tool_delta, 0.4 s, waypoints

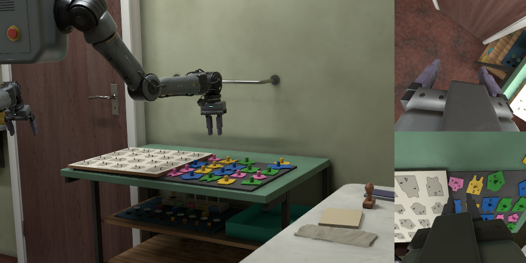R 60 374 2307, 4 100 0, 93 -4 -37, 30. L -757 372 2449, 6 91 42, 99 0 -13, 94. Base. Camera 503, 0 16 99, 100 3 0

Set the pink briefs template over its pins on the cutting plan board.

R504486500504499496500 L500500500 B500500500
